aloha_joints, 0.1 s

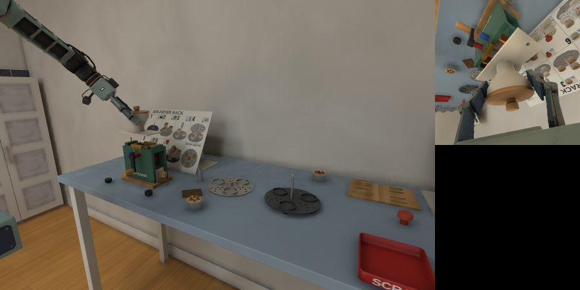R joints -34 12 -17 106 -43 50 87, 568 18 261, 46 -45 -77, 70 71 0, 87. Torso joints 348. Base. Camera -81 -690 373, 86 45 -25, 46 -89 -2
[-0.591, 0.216, -0.289, 1.849, -0.742, 0.876, 1.523, 0.63, 0.348, 0.000, 0.000, 0.000]

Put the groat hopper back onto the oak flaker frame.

[-0.573, 0.210, -0.303, 1.888, -0.761, 0.834, 1.529, 0.56, 0.348, 0.000, 0.000, 0.000]
